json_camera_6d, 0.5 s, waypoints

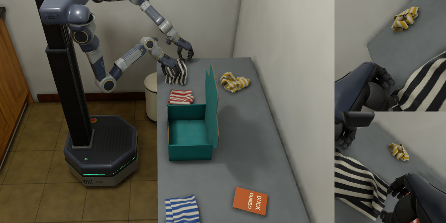R 20 -217 1936, 4 72 69, 100 2 -8, 42, tips 15 18 124, 21 75 126, 4 76 125, -13 76 122, -28 78 110. L 110 -327 2101, 4 73 69, -99 -5 11, 23, tips 15 -28 125, 21 -66 125, 4 -66 125, -12 -66 121, -28 -66 109. Base. Camera 2044, 0 -72 -69
{"right": {"position": [0.020, -0.217, 1.936], "rotation": [0.070, -0.689, 0.721, 0.997, 0.018, -0.080], "gripper": 0.042, "thumb": [0.015, 0.018, 0.124], "index": [0.021, 0.075, 0.126], "middle": [0.004, 0.076, 0.125], "ring": [-0.013, 0.076, 0.122], "little": [-0.028, 0.078, 0.110]}, "left": {"position": [0.110, -0.327, 2.101], "rotation": [-0.116, 0.685, -0.720, -0.992, -0.050, 0.112], "gripper": 0.023, "thumb": [0.015, -0.028, 0.125], "index": [0.021, -0.066, 0.125], "middle": [0.004, -0.066, 0.125], "ring": [-0.012, -0.066, 0.121], "little": [-0.028, -0.066, 0.109]}, "base": [0.000, 0.000, 0.000]}

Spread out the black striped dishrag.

{"right": {"position": [0.020, -0.214, 1.944], "rotation": [-0.011, -0.690, 0.724, 0.999, -0.037, -0.020], "gripper": 0.043, "thumb": [0.015, 0.018, 0.124], "index": [0.021, 0.076, 0.126], "middle": [0.004, 0.076, 0.125], "ring": [-0.013, 0.076, 0.122], "little": [-0.028, 0.078, 0.109]}, "left": {"position": [0.111, -0.339, 2.088], "rotation": [-0.157, 0.680, -0.716, -0.987, -0.080, 0.140], "gripper": 0.039, "thumb": [0.015, -0.019, 0.125], "index": [0.021, -0.075, 0.125], "middle": [0.004, -0.075, 0.125], "ring": [-0.012, -0.075, 0.122], "little": [-0.028, -0.077, 0.109]}, "base": [0.000, 0.000, 0.000]}
